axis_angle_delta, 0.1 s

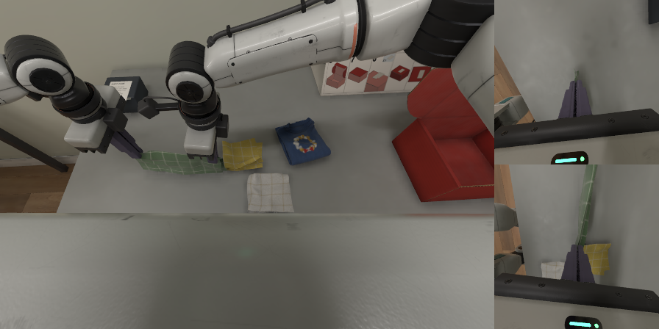R 389 88 126, 7 5 -100, 100 -6 6, 2. L 403 290 126, 6 0 -100, 100 -6 6, 2. Base. Head 0 62. Camera 134 0 566, 47 0 -88, 0 -100 0

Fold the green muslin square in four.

right position: 0.3 -1.2 0.3; rotation: -0.75 -0.55 0.37 1.4; gripper: 0.0
left position: 0.0 -1.2 0.3; rotation: -0.30 -0.82 0.48 0.8; gripper: 0.0
base: 0.0 0.0 0.0
head: -0.1 -0.1
